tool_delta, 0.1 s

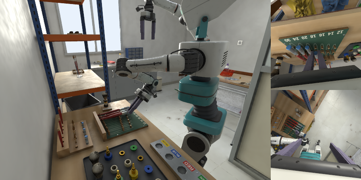R 95 -22 1067, 0 100 0, 62 0 78, 128. L -47 451 818, -63 71 -32, 46 1 -89, 15. Base. Camera 1316, -1 34 94, 100 2 0

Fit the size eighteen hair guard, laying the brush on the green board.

R500500500 L501500501500500500485 B500500500
